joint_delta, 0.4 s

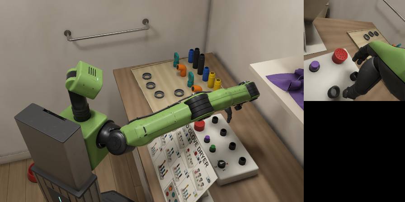R joints -40 134 60 84 71, 494 -431 151, -2 -1 -100, 17 99 -1, 74, tips 15 2 125, 24 91 125, 7 91 125, -10 40 66. Torso joints 520. Base. Camera -556 -706 1187, 63 39 -67, 51 -86 -2

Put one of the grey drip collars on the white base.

R501500501499500499t500500500i500500500m500500500r500500500 B500500640
